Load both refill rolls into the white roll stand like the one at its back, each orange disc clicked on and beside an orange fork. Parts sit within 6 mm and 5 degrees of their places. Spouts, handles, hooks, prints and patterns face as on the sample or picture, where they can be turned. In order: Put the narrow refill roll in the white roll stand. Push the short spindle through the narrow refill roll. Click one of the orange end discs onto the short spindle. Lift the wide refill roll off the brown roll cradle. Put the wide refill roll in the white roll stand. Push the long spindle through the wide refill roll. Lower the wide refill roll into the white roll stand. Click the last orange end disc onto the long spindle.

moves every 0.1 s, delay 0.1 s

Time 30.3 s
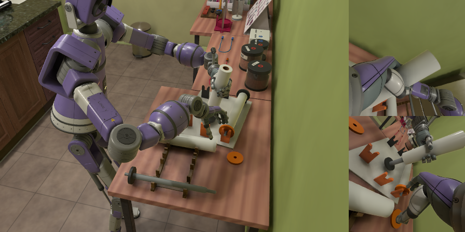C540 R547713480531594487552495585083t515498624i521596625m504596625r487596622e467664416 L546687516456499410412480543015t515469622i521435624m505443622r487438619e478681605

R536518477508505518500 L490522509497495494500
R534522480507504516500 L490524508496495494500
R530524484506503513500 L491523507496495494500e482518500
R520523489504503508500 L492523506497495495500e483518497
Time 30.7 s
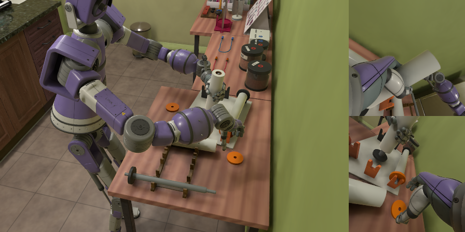C540 R563723471503600498557499582083t515498624i521596625m504596625r487596622e479666430 L541698520464497407407491536015t515469622i521435624m505443622r487438619e470689605

R509520494502502504500 L493521505497496495500e483520491
R503513497 L494514503498497496500
L497505501
R500501499 L500500500
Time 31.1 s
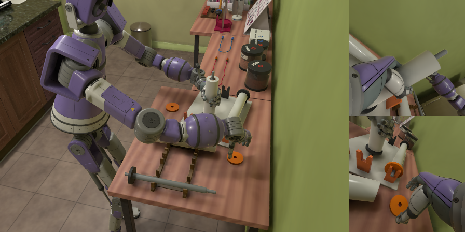C540 R565728470500600500559500581083t515498624i521596625m504596625r487596622e482667436 L540704522469496405405497532015t515469622i521435624m505443622r487438619e464695603

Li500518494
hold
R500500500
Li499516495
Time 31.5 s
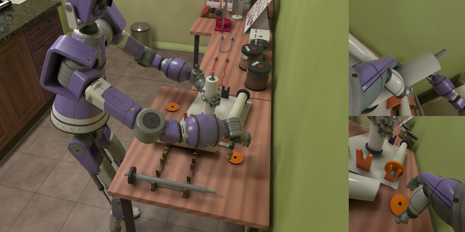C540 R565728469500600500559500581083t515498624i521596625m504596625r487596622e482667436 L540704521468496405405496532014t515469622i522436624m505443622r487438619e464695603

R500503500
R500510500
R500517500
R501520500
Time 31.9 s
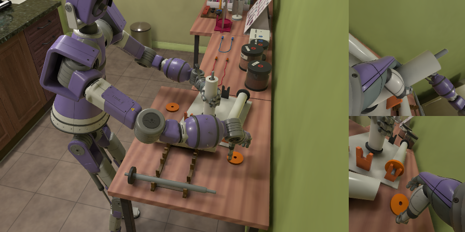C540 R565731470500600500559500581083t515498624i521596625m504596625r487596622e482669438 L540704521468496405405496532014t515469622i522436624m505443622r487438619e464695603

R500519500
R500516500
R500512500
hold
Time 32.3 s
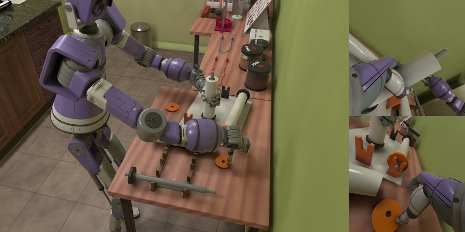C540 R565737470500600500559500581085t515495624i521596625m504596625r487596622e483670442 L539704522468496405405497532014t515469622i522436624m505443622r487438619e464695603

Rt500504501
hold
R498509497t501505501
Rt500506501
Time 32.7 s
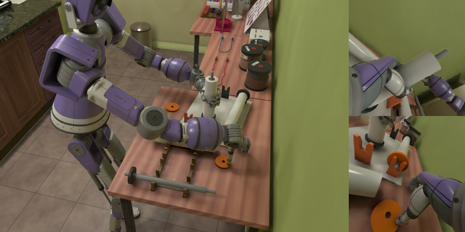C540 R565737470499600498559502581086t515495624i521596625m504596625r487596622e484670443 L539704522468496405405496532014t515469622i522436624m505443622r487438619e464695603

R498506497t500507501
R498497497t500507502
R495489496
R486484494t500505501e483497467
R476486490t500499499e477496461
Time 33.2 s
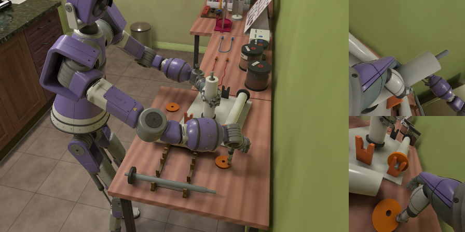C540 R564735469499600499559501581079t515501625i521596625m504596625r487596622e480670435 L540704521468496405405496532014t516469622i522436624m505443622r487438619e465695603

R470495487t500496499
R473504488
R483513493
R493516498
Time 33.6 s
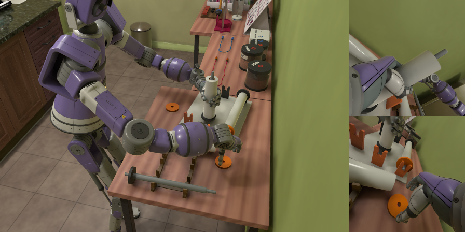C540 R553734464500600500559500581082t515498625i521596625m504596625r487596622e471670424 L540704521468496405405496532014t516469622i522436624m505443622r487438619e465695603

R498515500
R500512500
R500507499
hold
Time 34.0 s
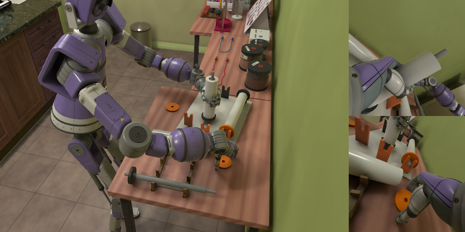C540 R552739464500600500559500581082t515498625i521596625m504595625r487596622e471673425 L540704521468496405405496532014t516469622i522436624m505443622r487438619e465695603

hold
Rt500501500i500498500m500498501r500499500
Rt500506500i500493500m500493500r500493500
Rt500511500i500488500m500488500r500488500
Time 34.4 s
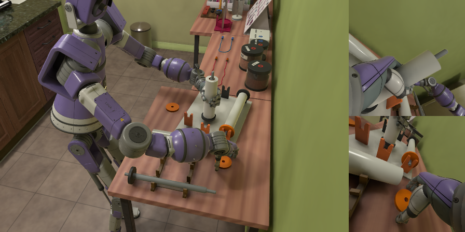C540 R552739464501600501559499581081t515499625i521594625m504595625r487595622e471673425 L540704522468496405405496532014t516469622i522436624m505443622r487438619e464695603

Rt500511500i500488500m500488500r500488500
Rt500511500i500488500m500488500r500488500
Rt500511500i500488500m500488500r500489500
Rt500502500i500499500m500501500r500497500
